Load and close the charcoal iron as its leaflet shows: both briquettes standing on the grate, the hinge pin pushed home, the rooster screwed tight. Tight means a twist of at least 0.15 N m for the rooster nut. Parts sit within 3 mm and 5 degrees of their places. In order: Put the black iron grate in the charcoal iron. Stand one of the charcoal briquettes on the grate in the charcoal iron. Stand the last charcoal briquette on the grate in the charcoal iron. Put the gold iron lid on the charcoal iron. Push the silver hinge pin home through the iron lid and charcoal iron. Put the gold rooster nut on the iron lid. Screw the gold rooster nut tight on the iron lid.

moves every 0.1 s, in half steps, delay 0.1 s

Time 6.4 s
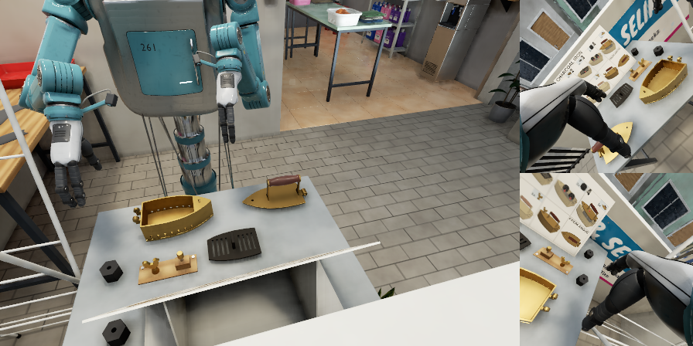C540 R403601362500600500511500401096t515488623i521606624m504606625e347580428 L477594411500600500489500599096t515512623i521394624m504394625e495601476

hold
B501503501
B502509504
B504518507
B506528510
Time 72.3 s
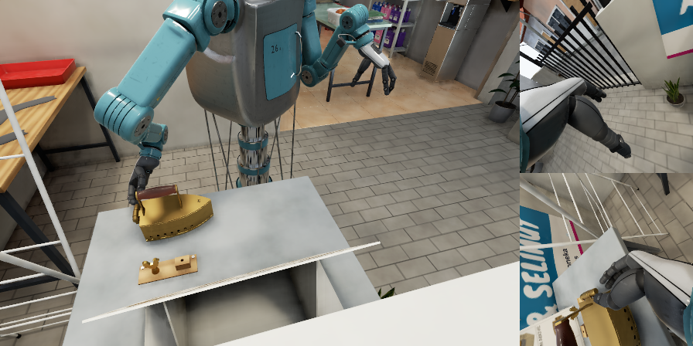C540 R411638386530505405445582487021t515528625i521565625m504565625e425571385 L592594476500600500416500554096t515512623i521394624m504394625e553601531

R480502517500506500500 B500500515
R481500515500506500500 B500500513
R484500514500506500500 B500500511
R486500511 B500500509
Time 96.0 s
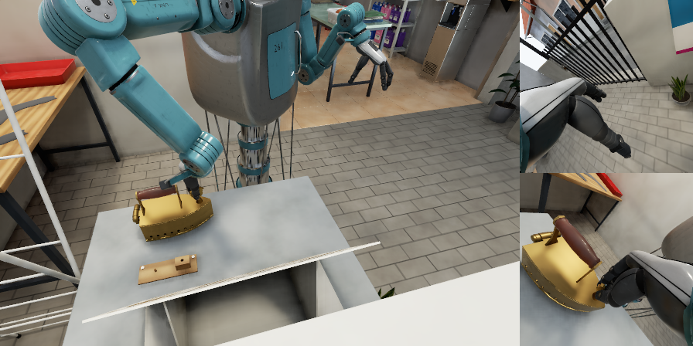C540 R454629383500600500453500588005t515534624i522554626m504554626e434520365 L593594484500600500412500548096t515512623i521394624m504394625e550601535

Rt505540479i497475486m501488493
Ri498474486
Rm500488493
R500500500500504500500
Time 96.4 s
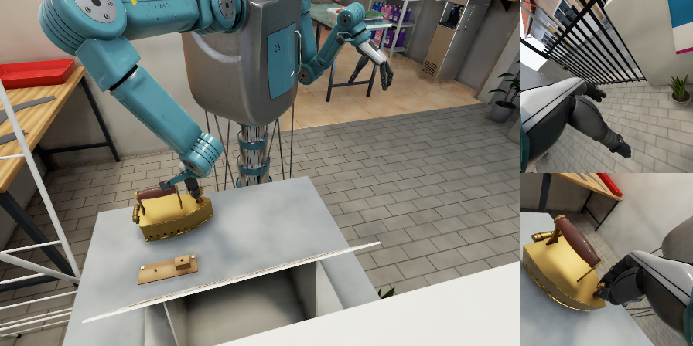C540 R454629382500600500453500588001t515538624i521553626m506554625e434520365 L593594483500600500412500548096t515512623i521394624m504394625e550601535

R499500502500514500500
R499500502500526500500
R498500504500534500500
R500500504501538498500
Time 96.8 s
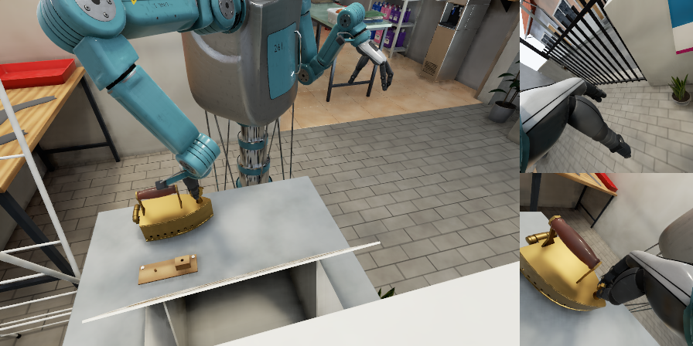C540 R454629382500600500459500591001t514538624i521553625m504555625e434519365 L593594483500600500412500548096t515512623i521394624m504394625e550601535

R500500504501540498500
R502500505500540500500t509539479i498477488m501486493e487490509
R501498507500540500500
R501498507500540500500
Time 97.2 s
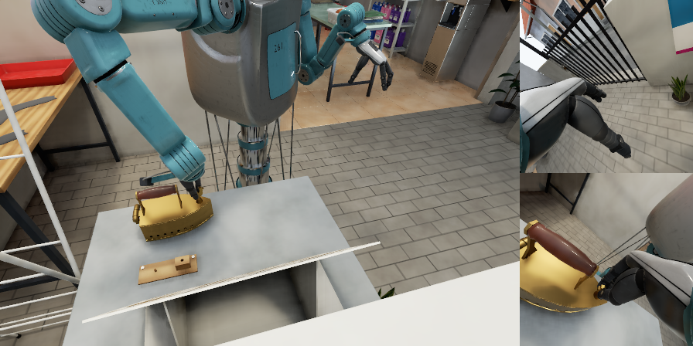C540 R454629382500600500489500599001t512538624i521551625m505557625e432517366 L593594483500600500412500548096t515512623i521394624m504394625e550601535

R501500507500540500500i498479488m499484491
R501500507500532500500
R502500505500518500500t513539478i498481489m500483491
hold
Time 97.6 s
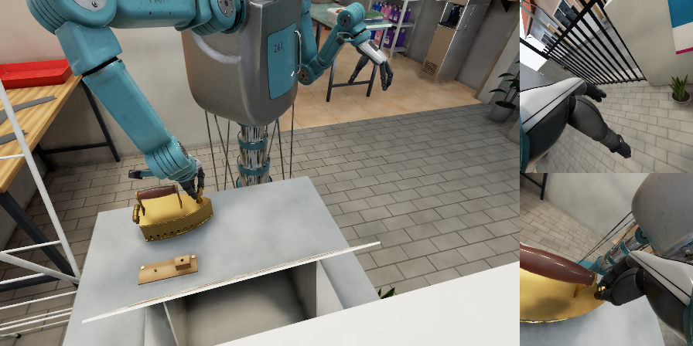C540 R453629383500600499515501599001t508537624i520548624m502558626e430515368 L593594483500600500412500548096t515512623i521394624m504394625e550601535

R508500502501502498500t517541478i499484491
hold
hold
R500500500500500500500
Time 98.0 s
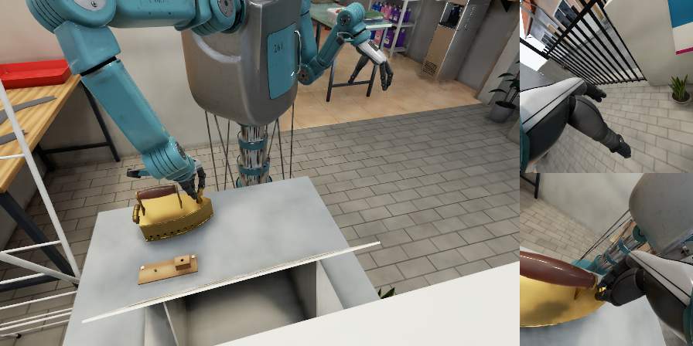C540 R453629383499600500517500599001t508536624i520548623m501557626e430515368 L593594483500600500412500548096t515512623i521394624m504394625e550601535

Rt518541477
R502500501
hold
R500500500500500500500
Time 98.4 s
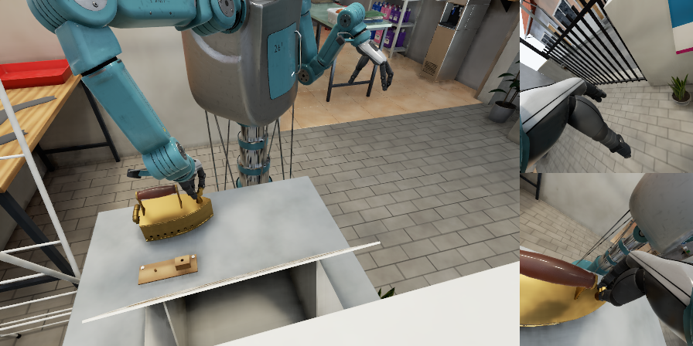C540 R453629383499600500516500599001t508537624i520548623m501558626e431515368 L593594483500600500412500548096t515512623i521394624m504394625e550601535

Rt519541477i499484492
hold
hold
Rt519540478
Rt510520493i499492496m502492496
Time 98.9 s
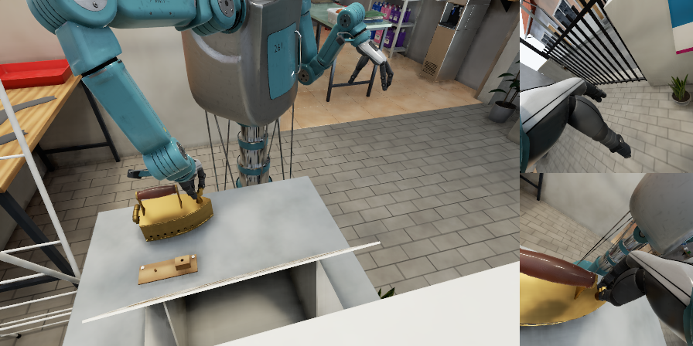C540 R453629383499600501515500599002t509537624i520548624m501558626e431515368 L593594483500600500412500548096t515512623i521394624m504394625e550601535

Rt500499500i500501500m500499500
Rm500501500
Rt501499500i501502500m499502500
Rt501499500i500502500m499503500
Rt501498500i500503500m499504500
Rt504493500i500512501m501509500
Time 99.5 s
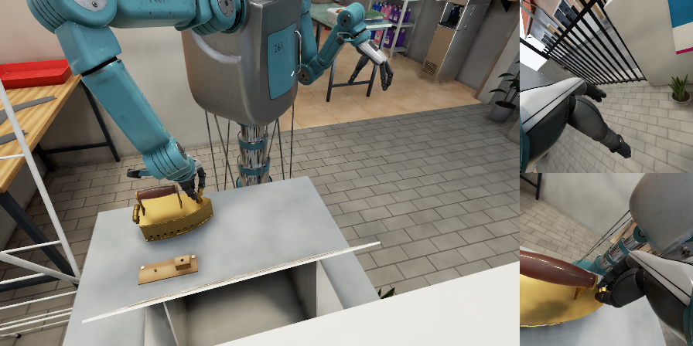C540 R453629383499600500516500599007t507533624i521551624m500560626e430515368 L593594483500600500412500548096t515512623i521394624m504394625e550601535

Rt506492500i500514501m502508499
Rt505495500m503503500
Rt503499500
Rt502501500i501502500m502499500
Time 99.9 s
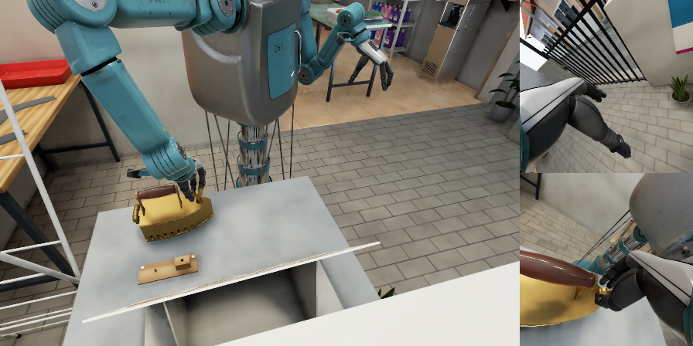C540 R453629383499600500516500599025t513526624i520564625m502568625e430515368 L593594483500600500412500548096t515512623i521394624m504394625e550601535

hold
R502488501499502497500
R505472503
R507450504
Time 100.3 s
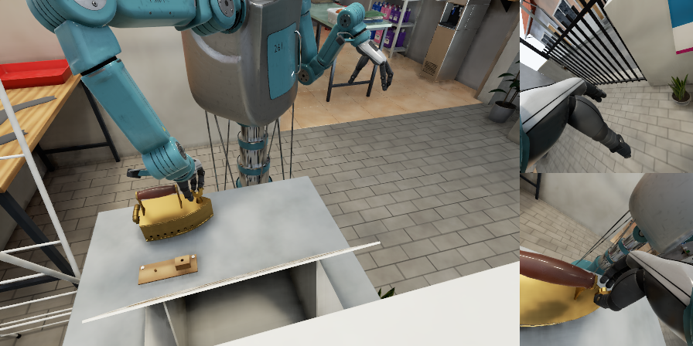C540 R453628383500600500517500599024t515527624i521566625m504567625e430514368 L593594483500600500412500548096t515512623i521394624m504394625e550601535

R505432503
R503420499
R500418500
R498428499
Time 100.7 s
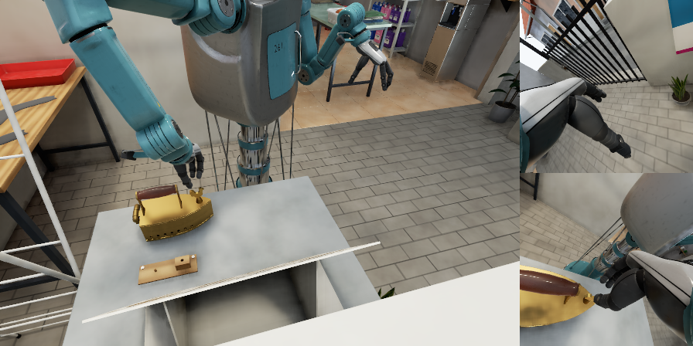C540 R454615384500600500517500599024t515527624i521566625m504567625e429503373 L593594483500600500412500548096t515512623i521394624m504394625e550601535

R500444500
R500466500
R500486500
hold
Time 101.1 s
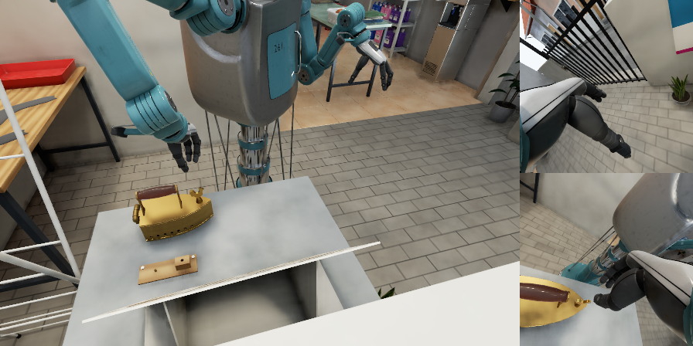C540 R454603384500600500517500599024t515527624i521566625m504567625e427493380 L593594483500600500412500548096t515512623i521394624m504394625e550601535

hold
hold
hold
hold
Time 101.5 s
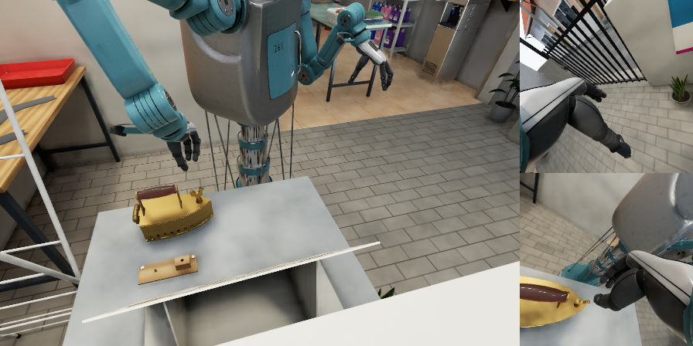C540 R454602384500600500517500599024t515527624i521566625m504567625e427493380 L593594483500600500412500548096t515512623i521394624m504394625e550601535

hold
hold
hold
hold
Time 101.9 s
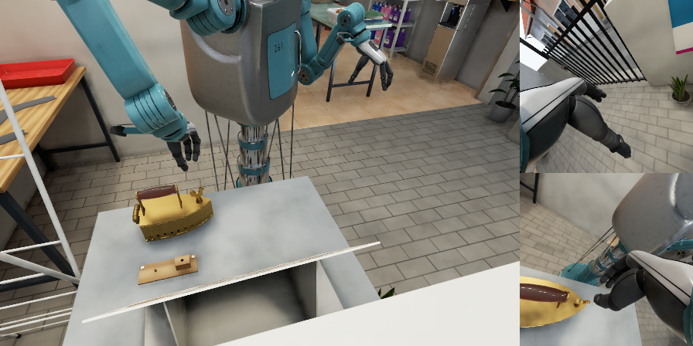C540 R454603384500600500517500599024t515527624i521566625m504567625e427493380 L593594483500600500412500548096t515512623i521394624m504394625e550601535

done
